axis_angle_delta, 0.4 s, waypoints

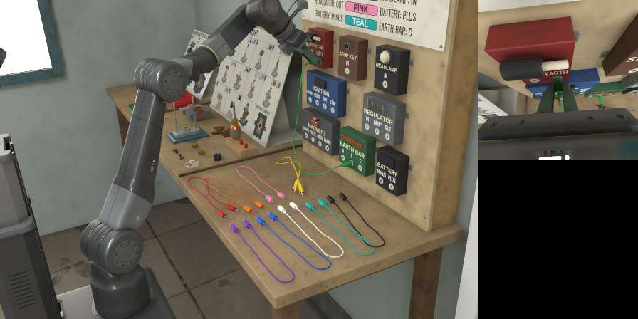R 751 164 1176, 69 -2 -72, -2 -100 1, 13. Base. Camera -46 -1096 1541, 36 83 -42, 91 -42 -6

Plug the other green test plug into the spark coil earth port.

position: -0.1 -0.1 -0.1; rotation: 0.18 -0.98 0.11 1.2; gripper: 2.6
base: 0.1 0.0 0.0
